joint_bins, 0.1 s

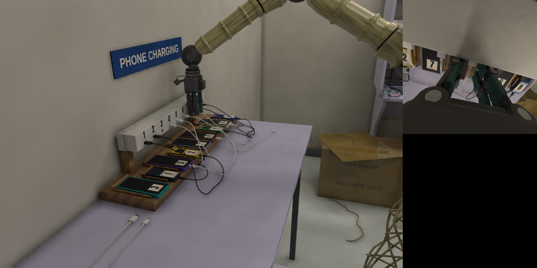R joints 133 31 4 77 -28 -57 23, 837 -532 954, -1 1 -100, -47 -88 0, 27. Torso joints 595. Base. Camera 901 799 1356, -6 -93 -36, -100 8 -5

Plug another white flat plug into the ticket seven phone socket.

131 128 127 129 128 127 128 62 128 128 128 128
